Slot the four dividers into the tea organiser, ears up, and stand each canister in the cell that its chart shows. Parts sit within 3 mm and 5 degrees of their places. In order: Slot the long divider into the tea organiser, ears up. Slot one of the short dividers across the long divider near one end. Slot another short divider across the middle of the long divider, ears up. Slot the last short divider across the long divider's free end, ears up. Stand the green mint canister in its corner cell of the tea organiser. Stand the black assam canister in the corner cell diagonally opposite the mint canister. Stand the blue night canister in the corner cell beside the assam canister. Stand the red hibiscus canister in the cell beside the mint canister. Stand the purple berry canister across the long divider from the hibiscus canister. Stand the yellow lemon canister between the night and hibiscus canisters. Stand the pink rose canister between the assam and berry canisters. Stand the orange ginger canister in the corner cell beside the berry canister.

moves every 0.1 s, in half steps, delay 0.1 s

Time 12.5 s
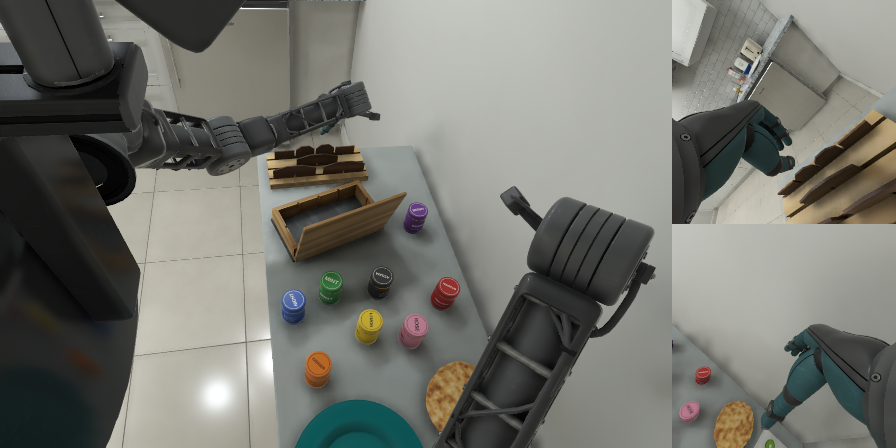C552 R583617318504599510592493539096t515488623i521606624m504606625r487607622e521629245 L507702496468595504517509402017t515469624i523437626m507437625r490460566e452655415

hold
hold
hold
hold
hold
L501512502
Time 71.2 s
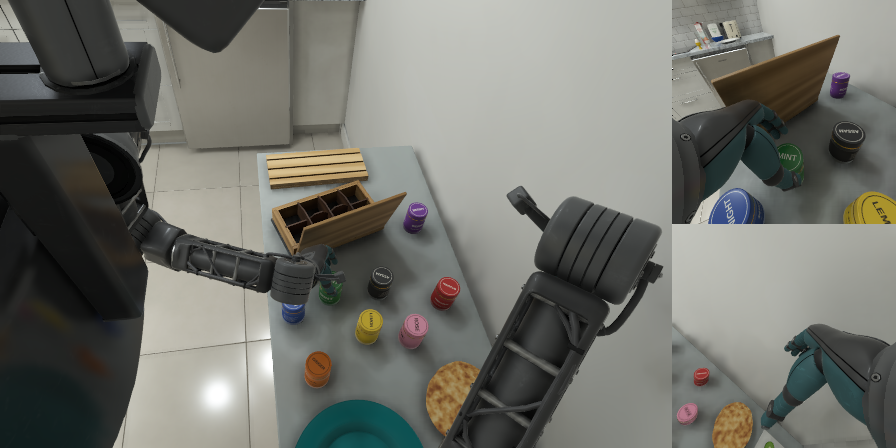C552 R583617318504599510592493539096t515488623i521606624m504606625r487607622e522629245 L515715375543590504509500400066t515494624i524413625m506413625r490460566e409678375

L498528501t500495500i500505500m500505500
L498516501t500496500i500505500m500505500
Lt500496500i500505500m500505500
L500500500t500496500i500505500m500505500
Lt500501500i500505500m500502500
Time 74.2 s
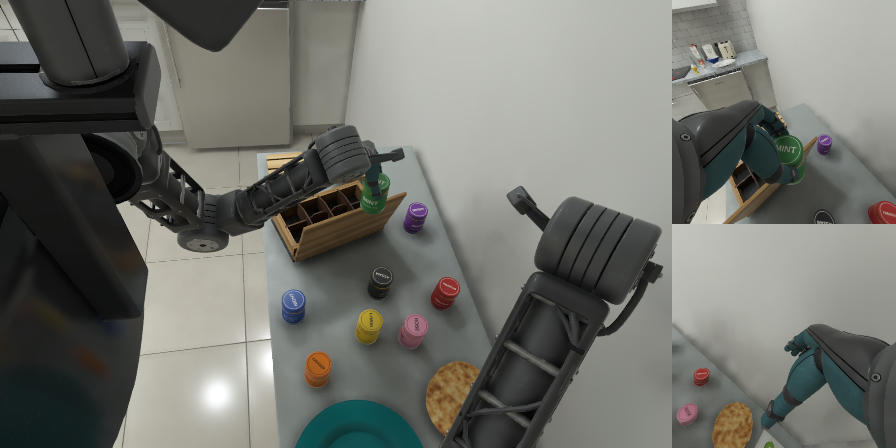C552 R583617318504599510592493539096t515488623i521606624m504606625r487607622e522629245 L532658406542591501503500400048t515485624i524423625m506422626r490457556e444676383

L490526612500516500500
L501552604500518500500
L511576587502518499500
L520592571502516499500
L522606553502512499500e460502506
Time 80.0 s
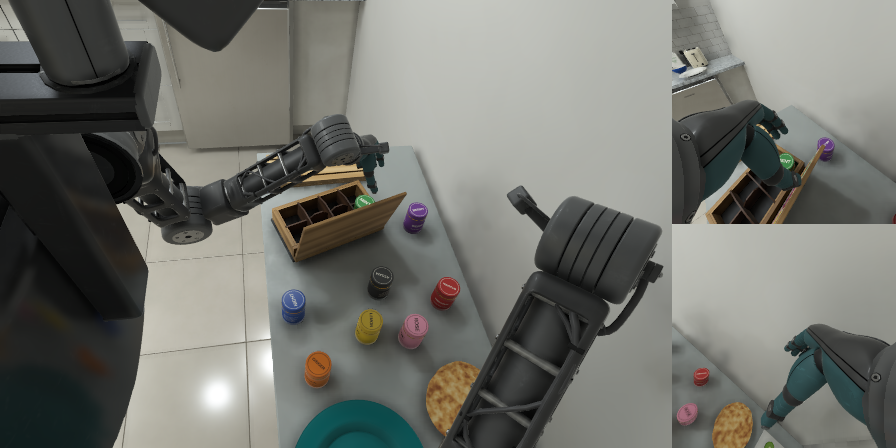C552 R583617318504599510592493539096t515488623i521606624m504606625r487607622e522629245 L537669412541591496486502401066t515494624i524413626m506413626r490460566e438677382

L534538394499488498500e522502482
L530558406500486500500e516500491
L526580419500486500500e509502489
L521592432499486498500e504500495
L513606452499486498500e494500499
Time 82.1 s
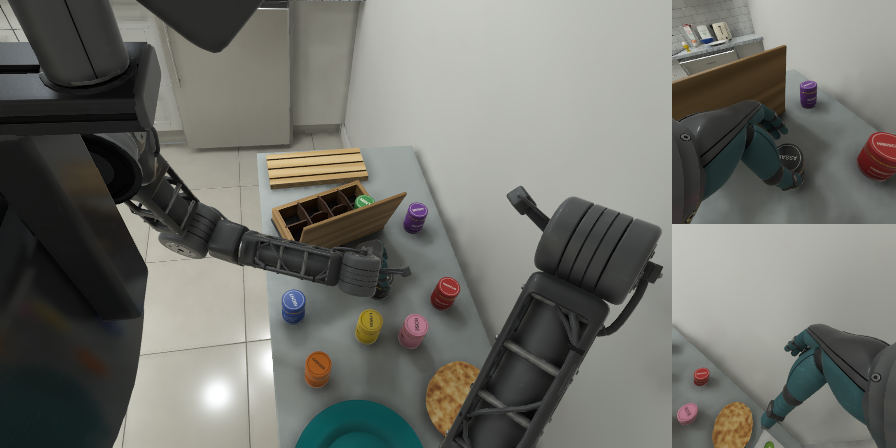C552 R583617318504599510592493539096t515488623i521606624m504606625r487607622e522629245 L545715380542591504509500400064t515493625i524413626m506414626r490460566e439678378

L497528499i500504500m500505500
L499516498t500496500i500504500m500505500
L500508500t500496500i500504500m500506500
Lt500496500i500505500m500506500
Lt500501500i500505500m500501500
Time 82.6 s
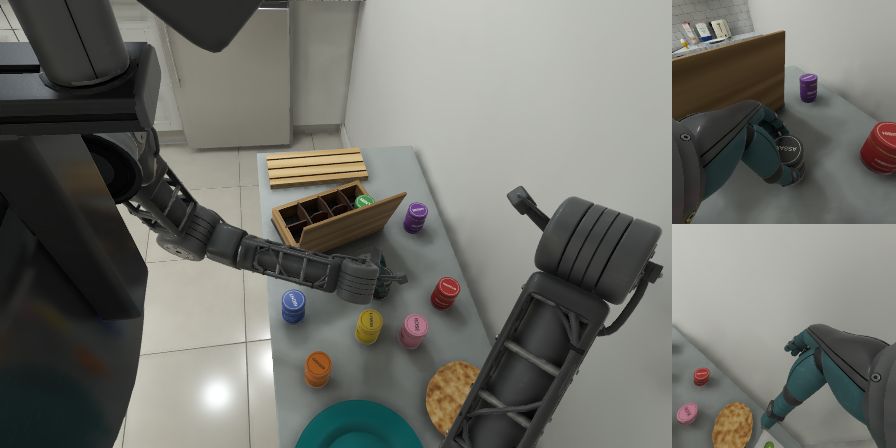C552 R583617318504599510592493539096t515488623i521606624m504606625r487607622e522629245 L545720380542591504509500400051t515487625i524420626m506422626r490460566e438679377

Li500506500
Li500506500
Lt500497499i499502499m500502499
Lt501490499i499503499m500505499r500500499
Lt501485499i499505499m500507499r500500497
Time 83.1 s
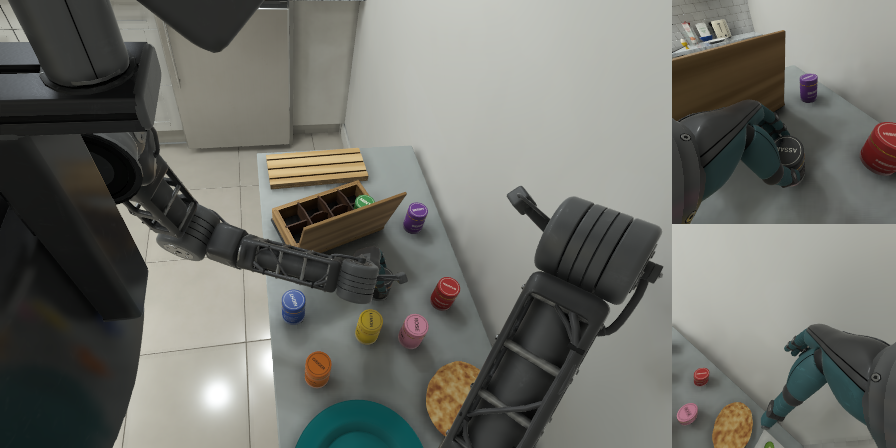C552 R583617318504599510592493539096t515488623i521606624m504606625r487607622e522629245 L545720380542591504509500400049t515488624i524424625m506423625r490460565e438679377

Lt501484498i499507499m500507498
Li499509499m500508498r500500497
L500490500r500500497
L500472500
L501444502500498500500t501485498r500500497e508496509
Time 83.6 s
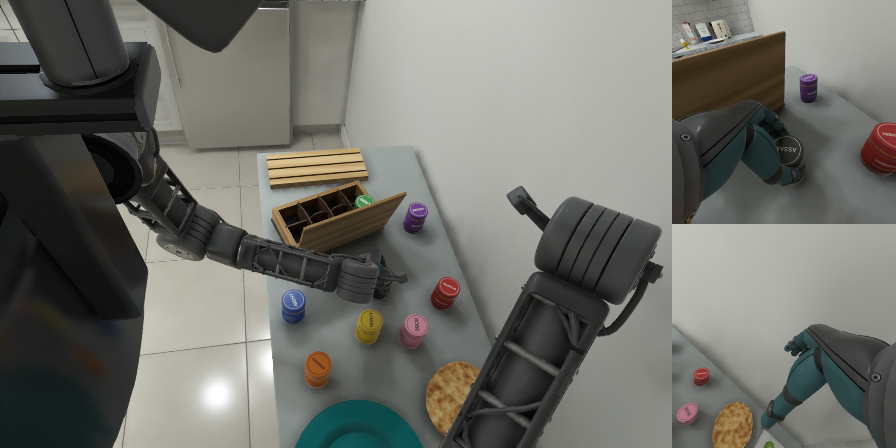C552 R583617318504599510592493539096t515488623i521606624m504606625r487607622e522629245 L545718380542591504509500400048t515487624i524425625m506424625r490459561e438679377

L502416503500494500500e517496507
L505394507500492500500r500499497e528494505
L506386508500490500500e534492501
L505384514500490500500e541490503
L504386519500488500500r500499499e547488504
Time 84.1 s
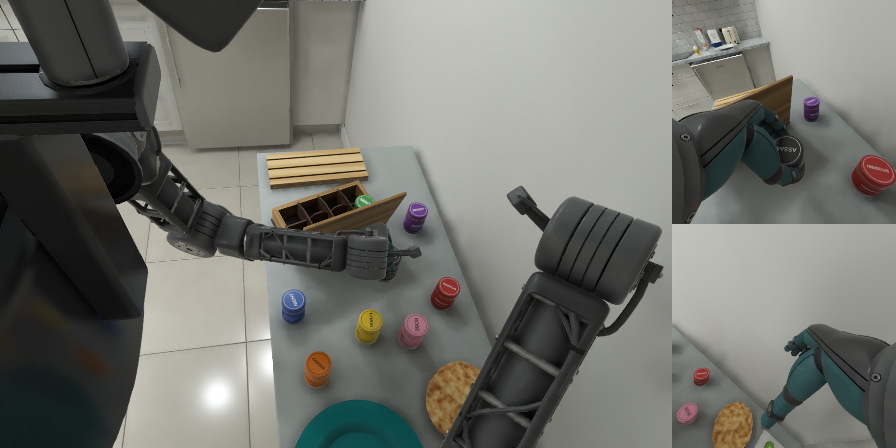C552 R583617318504599510592493539096t515488623i521606624m504606625r487607622e522629245 L546693382542590506515500401048t515487624i524425625m506424625r490459557e445677379

L497388527500486500500e546486507
L490390531500484500500e541492474
L477398540500484500500e529504426
L461410546498480501500e522506398
L445426558499478503500e517502408
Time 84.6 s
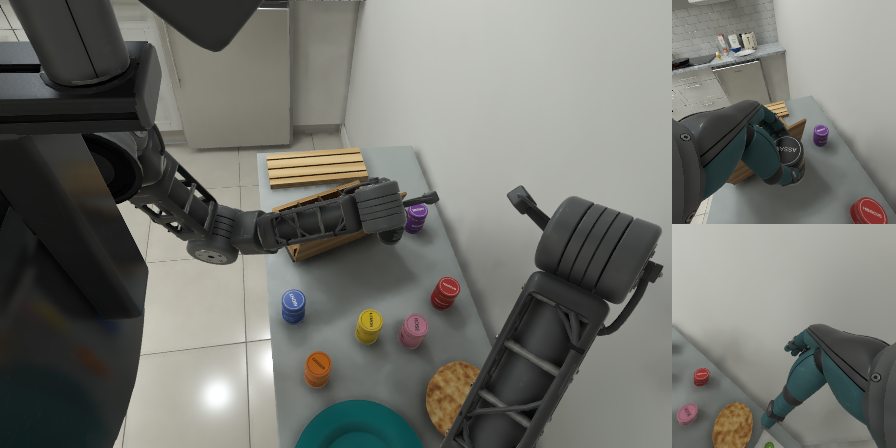C552 R583617318504599510592493539096t515488623i521606624m504606625r487607622e522629245 L541666391541590511528499404048t515487624i524425625m506424625r490458556e454676368

L437438570501474502500e512496433
L434458580501474502500e507498464
L435480586503472501500e497500492
L434508584503472501500e477510516
L431534579503472501500e453516530
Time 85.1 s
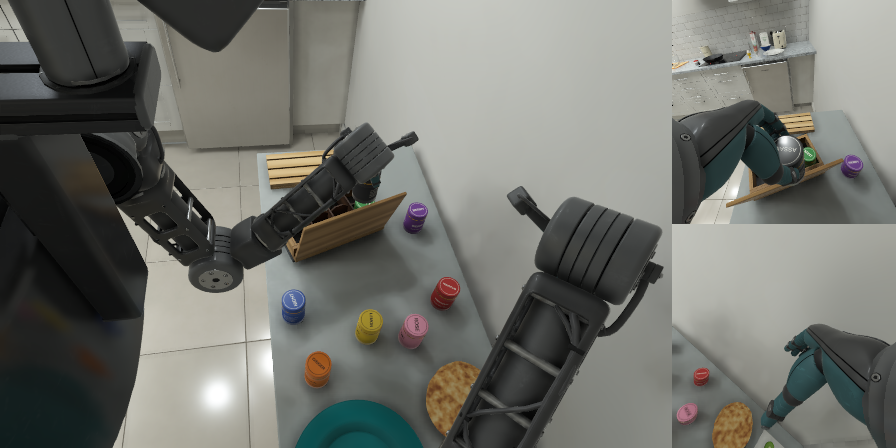C552 R583617318504599510592493539096t515488623i521606624m504606625r487607622e522629245 L525657411537591520549500413048t515487624i524425625m506424625r490458556e454676360

L426556566501478502500e433522522
L423568551500482500500e414522516
L421576537500486500500e403520501
L421578530503488501500e400514489
L419580524501490502500e393508493
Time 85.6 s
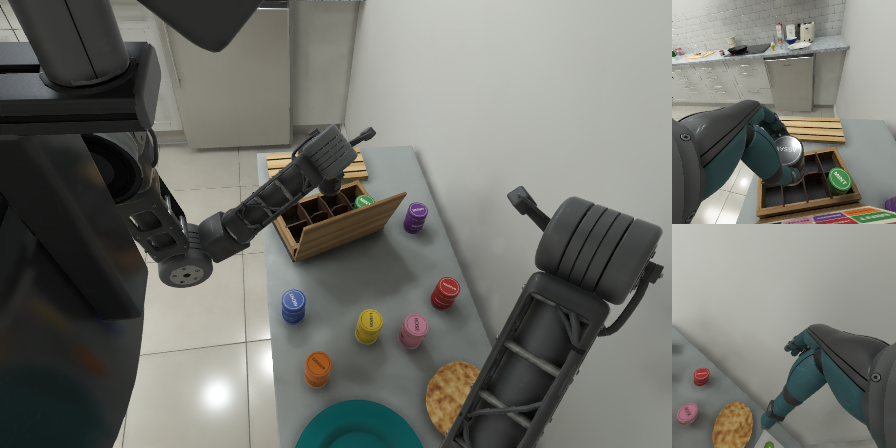C552 R583617318504599510592493539096t515488623i521606624m504606625r487607622e522629245 L506674424534591526561500421048t515487624i524425625m506424625r490458556e434681363

L419580520500490500500e390500503
L426578520500490500500e400494496
L437572514500492500500e421492481
L454558507500494500500
L473538504500496500500
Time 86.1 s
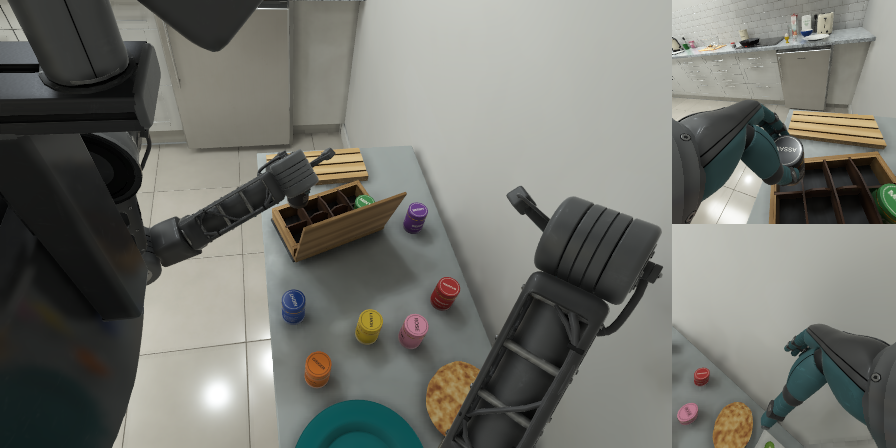C552 R583617318504599510592493539096t515488623i521606624m504606625r487607622e522629245 L490693427532591528567499426048t515487624i524425625m506424625r490458556e412680360

L489520502
hold
hold
L500498500t500484498i500508499m500508498r499499499
hold
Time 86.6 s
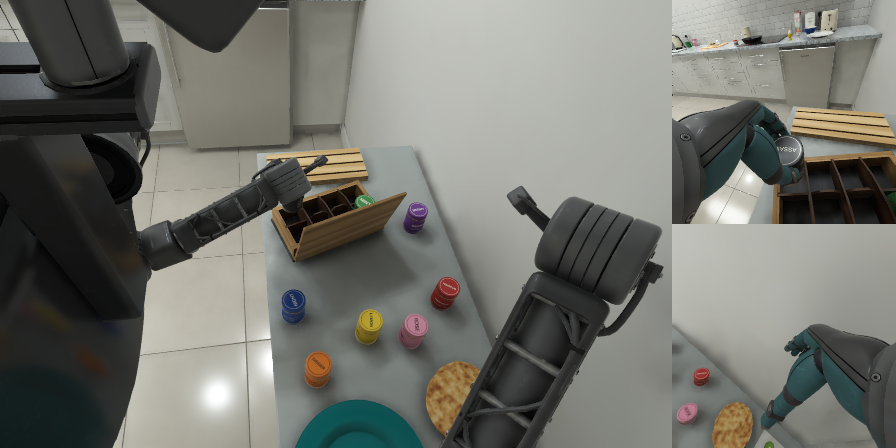C552 R583617318504599510592493539096t515488623i521606624m504606625r487607622e522629245 L488696428532591528567499426047t515487624i524425626m506424625r490457556e410679359

hold
hold
L500512500
L502526499e487498516
L502540499e477494530
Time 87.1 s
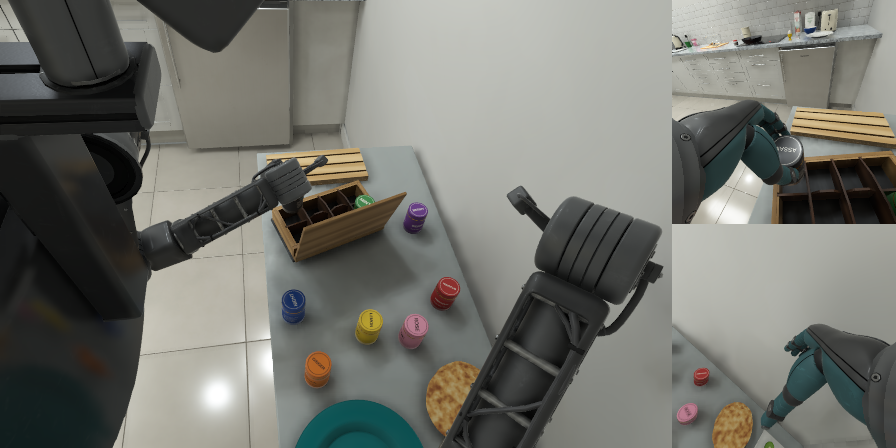C552 R583617318504599510592493539096t515488623i521606624m504606625r487607622e522629245 L488698428532591528568499426047t514487624i524425626m506424625r489457555e409679359

L501546502e472492541
L501554502e471490547
L500558500500500500500e471490554
L500556500t502485498e478488552
L500548500e484490543
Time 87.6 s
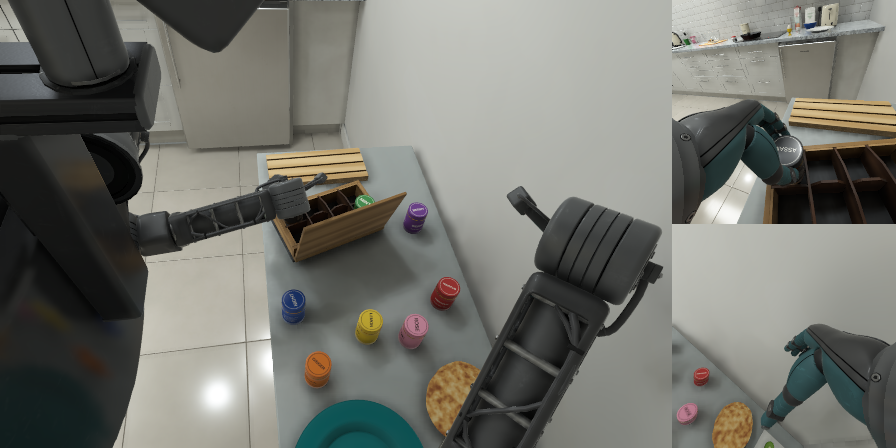C552 R583617318504599510592493539096t515488623i521606624m504606625r487607622e522629245 L489711428531591528568500426047t514487624i524425626m506424625r489457555e403677371

L500536500500500500500e488492532
L500524500e493494525
hold
hold
L500500500
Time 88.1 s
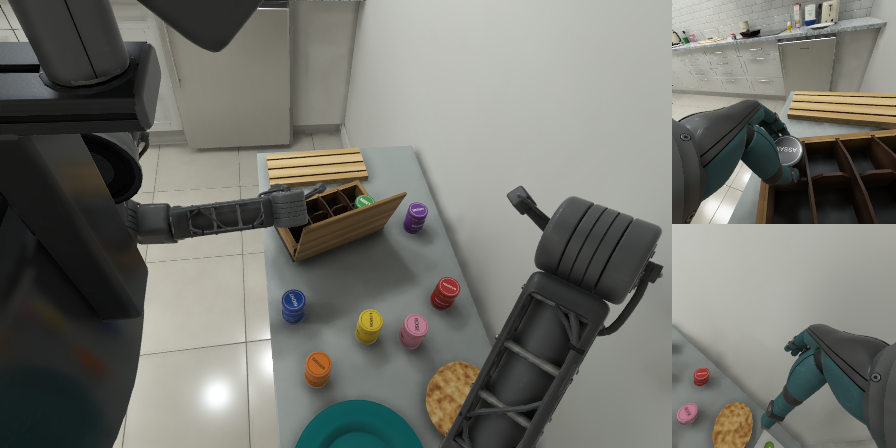C552 R583617318504599510592493539096t515488623i521606624m504606625r487607622e522629245 L489717428531591528568500426047t515487624i524425626m506424625r489457555e401676376

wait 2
L500500500500502500500t501492499i499504499m500504499
L500500500500504500500t500501500i500501500m500501500
Lt500502500i500498500m500498500
Lt500503500i500495500m500495500
Lt500503500i500495500m500495500
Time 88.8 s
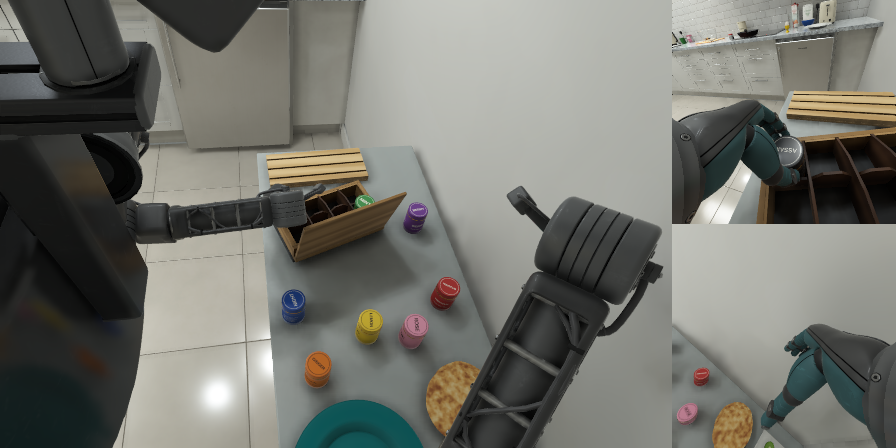C552 R583617318504599510592493539096t515488623i521606624m504606625r487607622e522629245 L489717428532591528566500425051t514489624i524423626m506422625r489457555e400675377

L500498500t500502500i500495500m500496500r500500501
L500484500t500499500i500496500r500502505
L503466501500504500500t501503500i500493500m500494500r500501505
L515440504501518504500i499495500r501501505
L529422507500534510500r501501505e502488552
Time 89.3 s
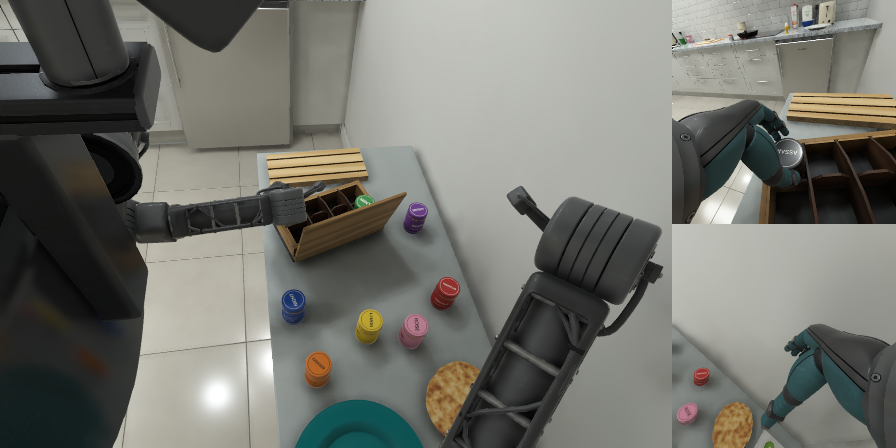C552 R583617318504599510592493539096t515488623i521606624m504606625r487607622e522629245 L489714428532591528566500425060t515491624i524416626m506417625r489458559e400675377

L553408510499546513500t500501500r500501505e517486571
L569404508497552514500r500501504e533486577
L582406502497556514500e550486575
L583410496497560514500e557482575
L582418485497564517500e558478569
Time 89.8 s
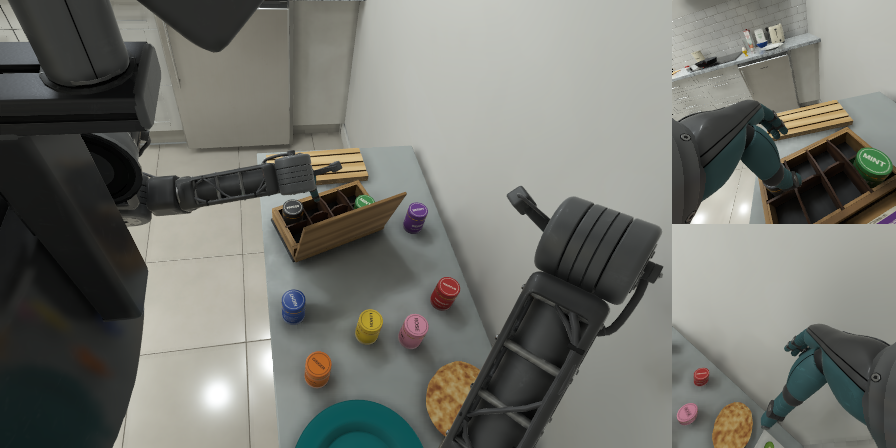C552 R583617318504599510592493539096t515488623i521606624m504606625r487607622e522629245 L502692428531594515533505406066t515494624i523413626m506413625r490460566e406672393

L581428473497568517500e559474564
L574444456497570517500e552474554
L566460445497570517500e548478545
L556474427497570517500e544480535
L553484415497570517500
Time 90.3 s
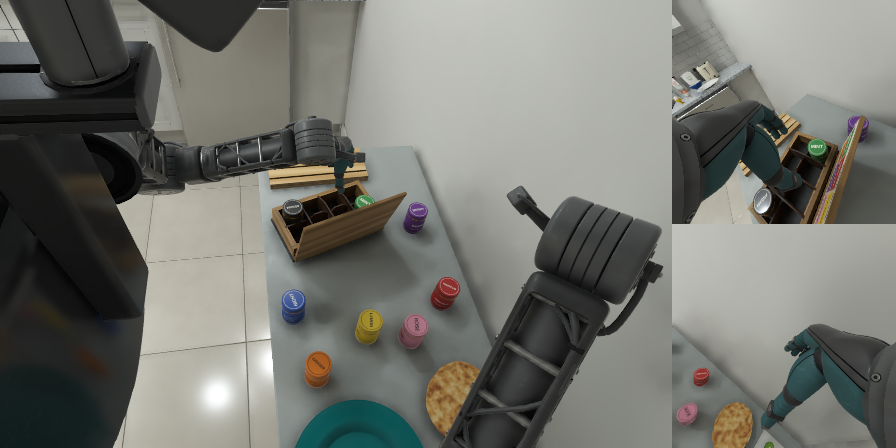C552 R583617318504599510592493539096t515488623i521606624m504606625r487607622e522629245 L521675418518598498469504405066t515494624i523413626m506413625r490460566e422665410

L547492402493568507500
L541498394487566499500
L535504386485562496500
L531508384485558496500
L529510383484554494500
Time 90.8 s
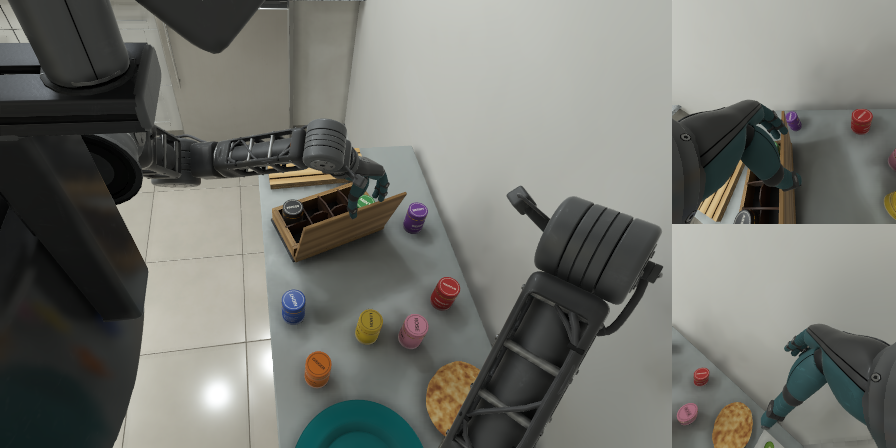C552 R583617318504599510592493539096t515488623i521606624m504606625r487607622e522629245 L531674392509598484423497437066t515494624i523413626m506413625r490460566e429665410

L521514383484552494500
L513518382484552494500
L503524384485554496500
L481534392485558496500
L457544406484560494500
